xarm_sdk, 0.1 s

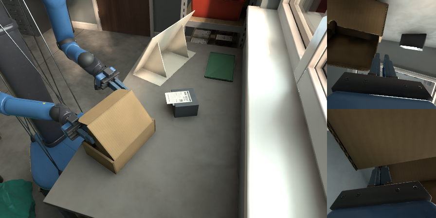R 572 -106 131, 99 -10 10, 9 99 7, 6. L 506 135 143, 94 -1 -34, 1 100 -3, 13. Base. Camera 1038 -349 738, -40 59 -71, 83 56 0
right.set_servo_cartesian([572.3, -106.2, 130.8, 35.0, 83.0, 29.7])
right.set_gripper_position(57)
left.set_servo_cartesian([506.1, 135.1, 142.5, -175.5, 69.8, -176.1])
left.set_gripper_position(116)
base.move(0.0, 0.0, 0.0)

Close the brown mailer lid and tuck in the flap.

right.set_servo_cartesian([572.6, -106.2, 130.9, 34.2, 82.8, 28.8])
right.set_gripper_position(0)
left.set_servo_cartesian([512.1, 151.0, 152.2, -172.6, 61.0, -174.2])
left.set_gripper_position(85)
base.move(-0.1, 0.2, 0.0)
